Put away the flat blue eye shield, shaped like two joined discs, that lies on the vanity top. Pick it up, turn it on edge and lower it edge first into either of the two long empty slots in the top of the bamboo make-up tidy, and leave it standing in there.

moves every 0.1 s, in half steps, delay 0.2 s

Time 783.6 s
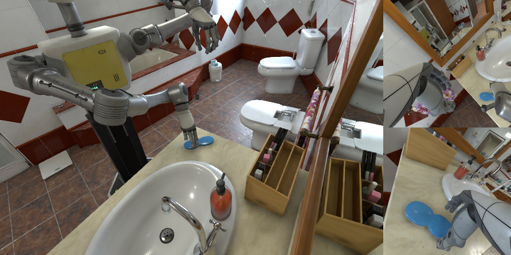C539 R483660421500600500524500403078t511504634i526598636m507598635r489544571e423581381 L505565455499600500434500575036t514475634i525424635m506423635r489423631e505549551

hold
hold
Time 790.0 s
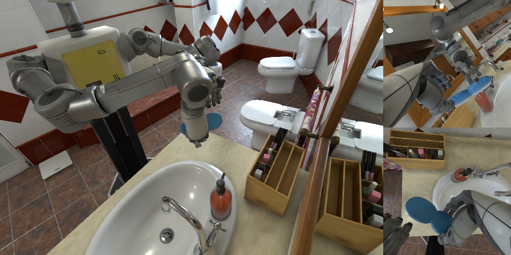C539 R490604376473561574519579442053t513514634i526583636m507583635r489546560e409561355 L505594393518580443471560575028t515471634i525428635m506427635r489427631e512598520

Rt500525496 L502524482500498500500t500497500i500505500m500504500r500505500
Rt500525496 L502518487t500497500i500505500m500504500r500505500
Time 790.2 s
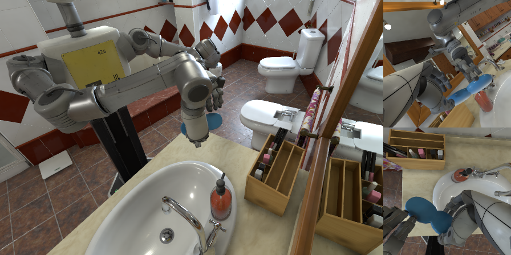C539 R491604376473561574519579442053t513514634i526583636m507583635r489546560e409561355 L506597390518580443470559575023t515470634i525431635m506429635r489430631e512600518

Rt500525496 L499510492t500497500i500505500m500504500r500505500
Rt500525496 L498504494t501497500i500505500m500504500r500505500
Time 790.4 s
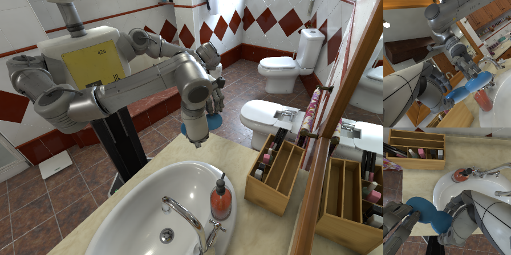C539 R490604376473561575519579442053t513514634i526583636m507583635r489546560e409561355 L507600389518580444469559574019t516468634i525434635m506431635r489433631e511601517

Rt500525496 Lt501496500i500505500m500504500r500505500
Rt499525496 Li500505500m500504500r500505500
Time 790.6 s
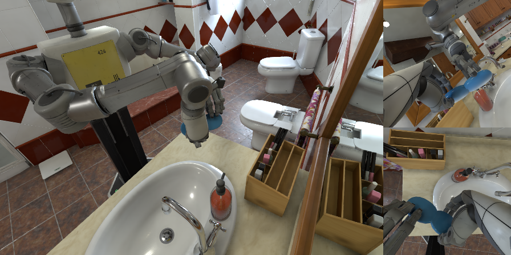C539 R490604376473561575519579442053t513514634i526583636m507583635r489546560e409561355 L507601388518580443469559574015t516466634i525437635m506434635r489437631e511602516

Rt499525496 L496498501t501496500i500506500m500504500r500505500
Rt499525496 Lt500501500i499500499m500504500r500505500
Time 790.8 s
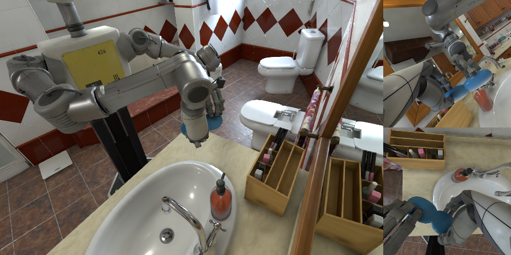C539 R490604376473561575519579442053t513514634i526583636m507583635r489546560e409561355 L507601388518580443469559574011t516465634i525439636m506436635r489440632e511602516

Rt499512499i500493499m500495499 Li499500499m500504500
Rt500499500i500499500m500499500 Lm500504500
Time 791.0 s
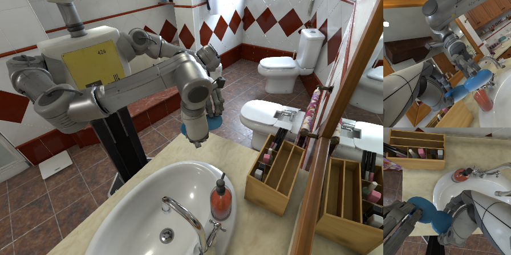C539 R490604376473561575519579442053t513514634i526583636m507583635r489546560e409561355 L507601388518580443469559574010t516465635i526440636m506439635r489443632e511602516

Ri500501500m500501500 Lt500497500i500501500m500499500
Lt501489497i499505498m500500499
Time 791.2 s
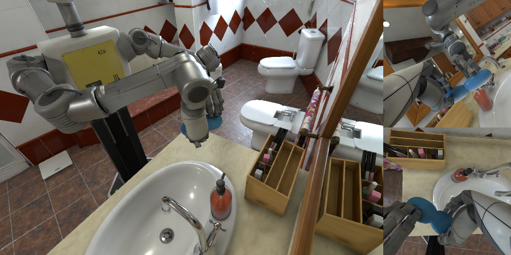C539 R490604376473561575518579442055t512513634i526583636m507584635r489546560e409561355 L507601388518580443469559574010t516467634i525439635m506441635r489444632e511602516

Rt500500499i500501500m500501500 Lt502482495i499508497m500503498
Rt500499500i500501500m500501500 Lt502479493i498511496m500506497
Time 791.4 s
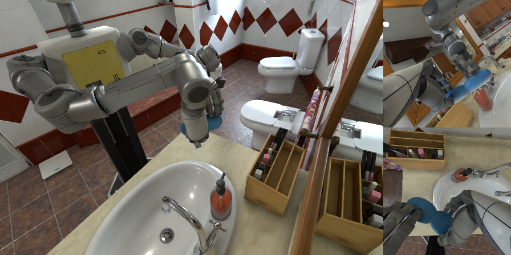C539 R490604376473561575518579442057t512512634i526585636m507585635r489546560e409561355 L507601388518580443469559574009t516465634i525440635m506439635r489444632e511602516

Rt499495500i500505500m500505500r500500501 Lt502481493r500504498
Rt499496500i500507500m500506500r500498505 Lt502481493m500507497
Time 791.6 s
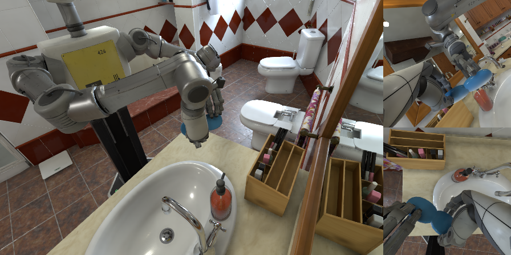C539 R490604376473561575519579442058t512511634i526585636m507585635r489546560e409561355 L507601388518580443469559574007t516463634i525440635m507440635r489444632e511602516

Rt500499500r500497507 Lt501481493i498512495
Rt500502500i500502500r500497507 Lt501482494
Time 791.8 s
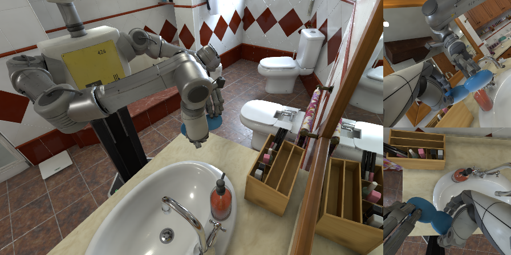C539 R490604376473561575519579442065t512508634i526589636m507589635r489546562e409561355 L507601388518580443469559574007t516463634i525440635m507440635r489445631e511602516

R499494496r500499506 L497502505t501482494
R501484485 L503512514503496501500t501481494
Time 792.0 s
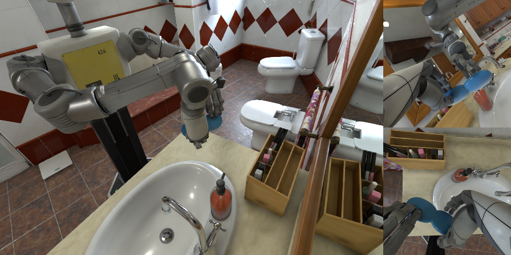C539 R490604376473561575519579442067t512509634i526592636m507591635r489543567e409561355 L507601388518580443469559574007t516463634i525440635m507440635r489445631e511602516

R501472470495500497500t500501500 L523518511506492504500t501481494r500503499
R493462454488498496500r500500501 L553518495511484507500t501481494i498511496
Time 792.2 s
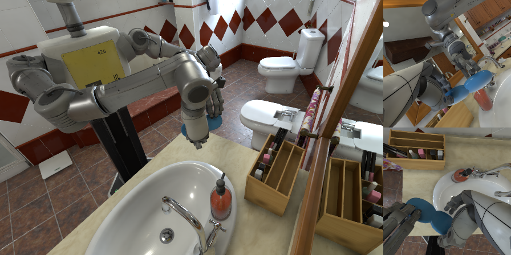C539 R491603374473561575519579442065t512510634i526591636m507591635r489543570e409560356 L508602389519581444468559575007t516463634i525441635m507440635r489445631e511602517

R477462444480498492500 L576512476516478511500t501481493
R458468444473498488500r500500501 L585504463519474513500t501481493
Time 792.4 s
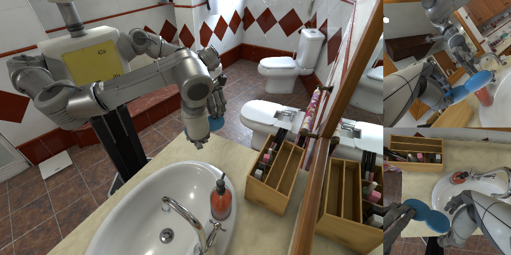C539 R491599370474564572520577439065t512510634i526591636m507591635r489543570e409557355 L513604390519583448463555575007t516463634i524441635m507440635r489445631e511602517

R443476450468496487500e433482440 L587498458522472514500t501481493m499506497e517480418
R438478455468496487500e433480446 L585494459522470514500t501481493
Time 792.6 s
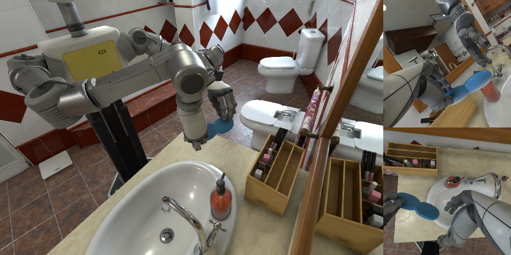C539 R488596364476572566523570432065t512510634i526591636m507591635r489543571e404555350 L523606386519588456454548575007t516463634i524440636m507440635r489445631e513599510

R446480465475496489500 L584494461522470514500t501481494
R459484474483498493500 L586496460521468512500t501481494
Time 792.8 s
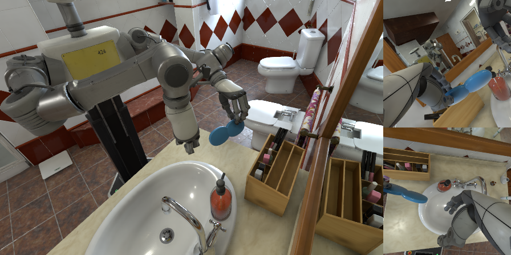C539 R482595358479580556528560425065t512510634i526591636m507591635r489543571e396553343 L532606382518592465444539573007t516463634i524440636m507440635r489445631e515597502

R475490483491498497500 L587498458521468512500t501481494
R487496492 L593504456521470512500t501481493
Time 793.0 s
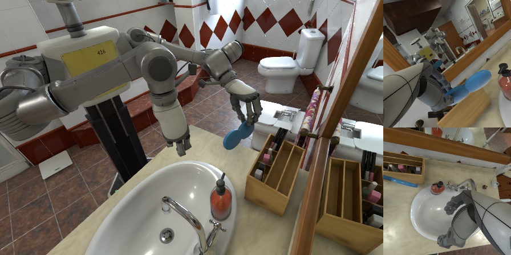C539 R477593355481584550530554421065t512510634i526591636m507591635r489543571e390552340 L541606378517595474434530569007t516463634i524440636m507440635r489445631e516593493

L593516456518474511500t501481493e497444404
R496498501 L593532458516478509500t501481493e493442410
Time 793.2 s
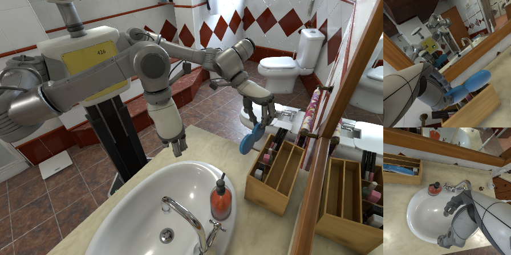C539 R476593354481585548531552420065t512510634i526591636m507591635r489543571e389552339 L551607374514598483426521564007t516463634i524440636m507440635r489445631e516588482

L585542465510484505500t501482494e487456418
L571552474t500482494e485474437
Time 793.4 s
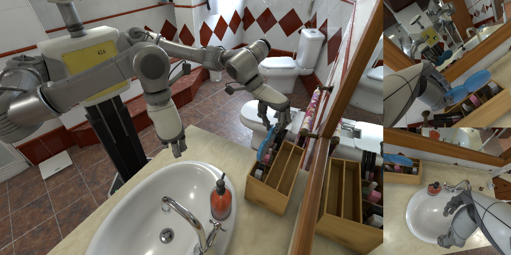C539 R476593353481585549531552420065t512510634i526591636m507591635r489543571e389552339 L561611369511599491420514559006t516463634i524440636m507440635r489445631e516582473

L553550482t500482494i499512495e487484454
L537540490t500482494e486498465
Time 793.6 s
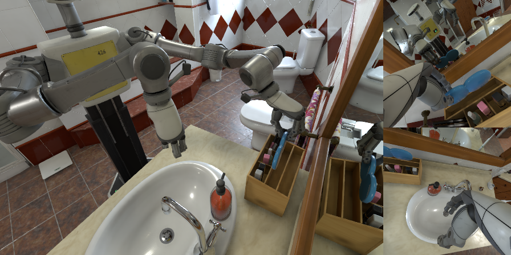C539 R476593353481585549531552421065t512510634i526591636m507591635r489543571e389552339 L569616366509599494418511556007t516463634i524440636m507440635r489445631e514578467

L519522494t500481493i498512495
Lt500481493
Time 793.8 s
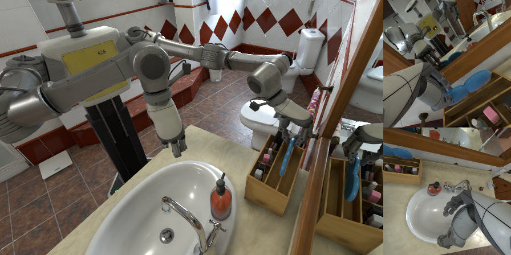C539 R476593354481585549531552421065t512510634i526591636m507591635r489543571e389552339 L574621365510599493418512556007t516463634i525441635m507440635r489445631e513578464

Lt500481493
Lt500481493
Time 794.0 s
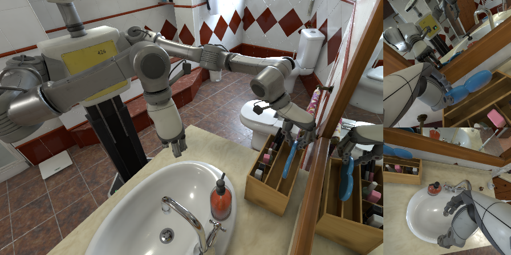C539 R476593354481585549531552421065t512510634i526591636m507591635r489543571e389552339 L575623364510599493418512556007t516463634i525441635m507440635r489445631e513578463

L496498501t500481493
L498500501499500498500t500481493
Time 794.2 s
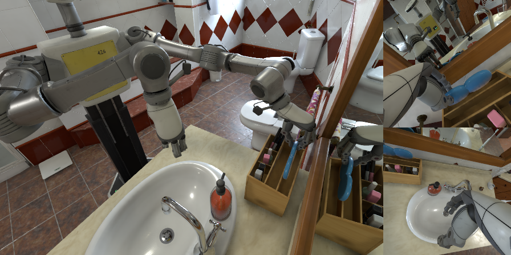C539 R476593354481585549531552421065t512510634i526591636m507591635r489543571e389552339 L575623364511599493418513556007t516463634i525441635m507440635r489445631e513578463

L501500497499500496500t500481493
L503504495496500495500t500481493
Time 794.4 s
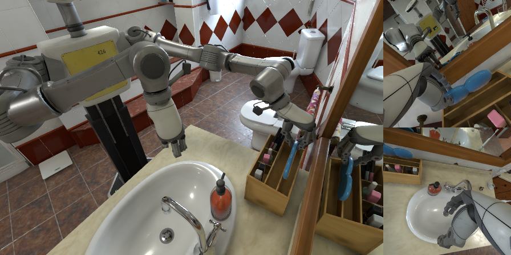C539 R476593354481585549531552421065t512510634i526591636m507591635r489543571e389552339 L575623364511599493418513556007t516463634i525441635m507440635r489445631e513579463

L503510495496502493500t500481494
L502518499t500481494
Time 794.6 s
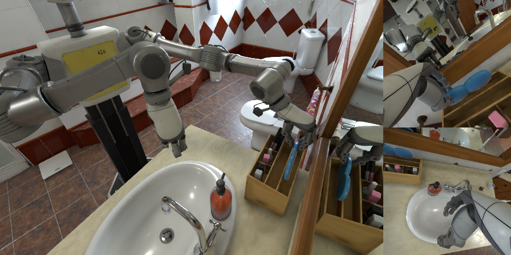C539 R476593354481585549531552421065t512510634i526591636m507591635r489543571e389552339 L576624364513599492418515556007t516463634i525441635m507440635r489445631e513579463

L500524500t500481494
L496530499t500481493
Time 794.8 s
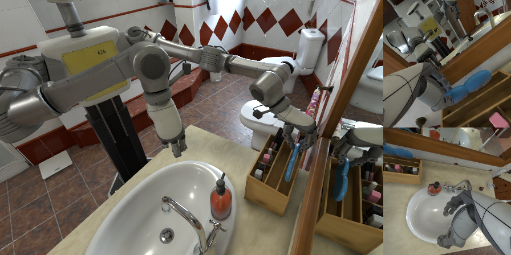C539 R476593354481585549531552421065t512510634i526591636m507591635r489543571e389552339 L577626363515599491419517556007t516463634i525441635m506440635r489445631e512580463

L494532500t500481493e492508488
L494530502t499481493e494504487
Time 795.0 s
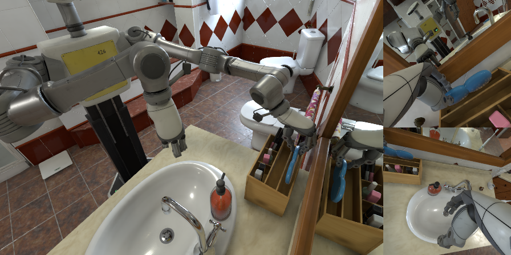C539 R476593354481585549531552421065t512510634i526591636m507591635r489543571e389552339 L577629363515599491419517556007t516463634i525441635m506440635r489445631e512582462

L497522503t499481493e494504487
L494514502t499481493
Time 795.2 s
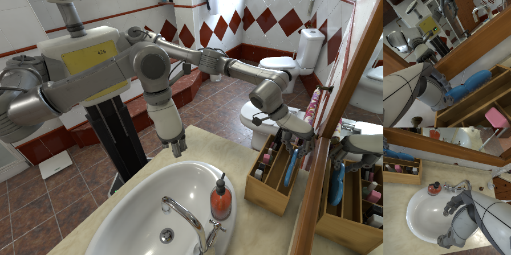C539 R476593354481585549531552421065t512510634i526591636m507591635r489543571e389552339 L577633363515598491419517556007t516463634i525441635m506440635r489445631e512582462

L494508502t499481494
L494506502t499482494
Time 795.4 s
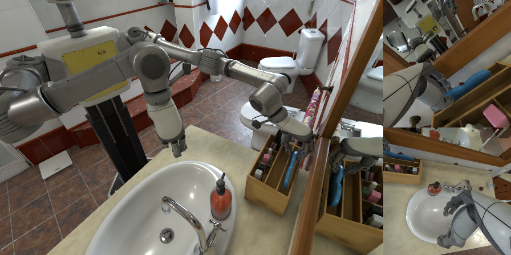C539 R476593354481585549531552421065t512510634i526591636m507591635r489543571e389552339 L577635363515598491419517556006t516463634i525441635m507440635r489445631e512582462

Lt499482494
Lt499482494
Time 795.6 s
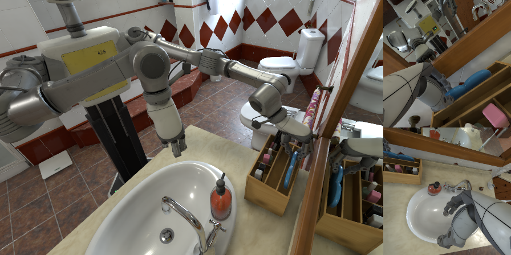C539 R476593354481585549531552421065t512510634i526591636m507591635r489543571e389552339 L577635363515598490419518556006t516463634i525440636m507440635r489445631e511583462

Lt499483494
Lt499483494
L494504502t499491498i499506498m500503499r500501499
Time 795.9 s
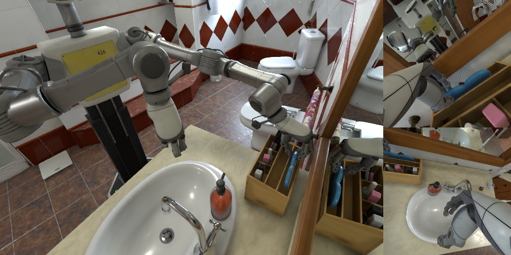C539 R476593354481585549531552421065t512510634i526591636m507591635r489543571e389552339 L577635363515598491419517556006t516463634i525440636m507440635r489445631e511583462

L494500502t500500501i500501500m500501500r500500501
L494498502t500501500i500499500m500499500r500499500
L492498503
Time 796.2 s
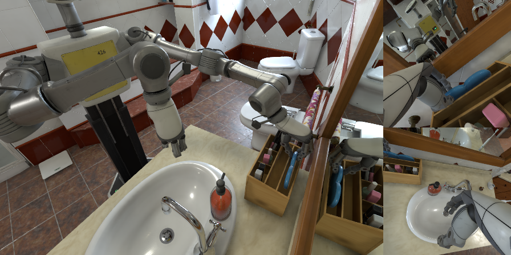C539 R476593354481585549531552421065t512510634i526591636m507591635r489543571e389552339 L577635363515598491419517556007t516463634i525439636m507439636r489445631e512582462

L493498504t500501499i500500499m500499499r500499499
L493496504t500502500i500499500r500498500
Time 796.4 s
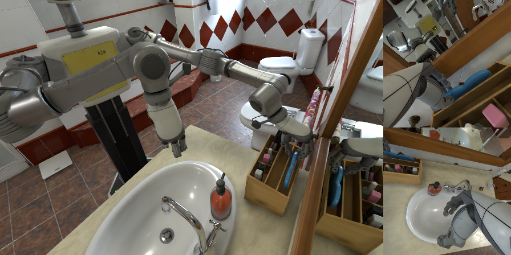C539 R476593354481585549531552421065t512510634i526591636m507591635r489543571e389552339 L576635363515598491419517556009t516464634i525438636m507438636r489444631e512582463

L493490504t499506500i500495500m500495500r500494500
L491482503t498510500i500489499m500491500r500487500
